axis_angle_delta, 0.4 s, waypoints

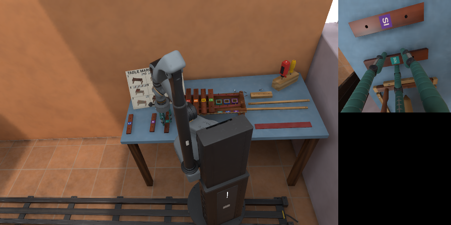R 477 157 16, 0 1 -100, 99 14 0, 49. Base. Camera -670 317 1329, 68 -11 -73, -32 -94 -15

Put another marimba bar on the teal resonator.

position: 0.0 0.0 1.0; gripper: 3.9
